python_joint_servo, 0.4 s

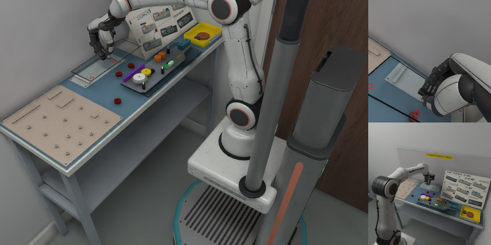R joints 0 11 98 -10 40 -10, 699 18 102, -1 0 -100, 100 -1 -1, 8, tips 21 53 175, 33 82 177, 8 82 176, -14 60 80, -31 60 72. Torso joints 384. Base. Camera -232 810 872, 40 -59 -70, -83 -56 0
arm.servo_j([0.006, 0.188, 1.710, -0.182, 0.702, -0.177])
arm.gripper.move(0.008)
arm.move_thumb(0.021, 0.053, 0.175)
arm.move_index(0.033, 0.082, 0.177)
arm.move_middle(0.008, 0.082, 0.176)
arm.move_ring(-0.014, 0.060, 0.080)
arm.move_little(-0.031, 0.060, 0.072)
torso.move(0.384)
base.move(0.000, 0.000, 0.000)

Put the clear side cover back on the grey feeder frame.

arm.servo_j([0.010, -0.024, 1.953, -0.168, 0.675, -0.180])
arm.gripper.move(0.000)
arm.move_thumb(0.023, 0.079, 0.165)
arm.move_index(0.031, 0.069, 0.172)
arm.move_middle(0.008, 0.070, 0.171)
arm.move_ring(-0.014, 0.061, 0.079)
arm.move_little(-0.030, 0.059, 0.073)
base.move(0.000, 0.000, -0.001)
